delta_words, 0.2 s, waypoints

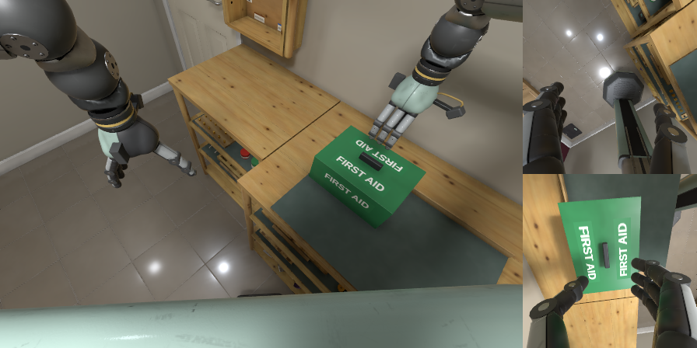R 326 431 413, -6 100 -5, -73 -8 -68, 63, tips 0 -41 144, 23 39 147, 0 39 146, -23 39 147. L -226 405 273, 0 100 0, 100 0 5, 126, tips 0 76 145, 23 -74 147, 0 -74 147, -23 -74 147. Base. Camera 1546, 0 83 55, 100 0 0

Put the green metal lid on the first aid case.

done
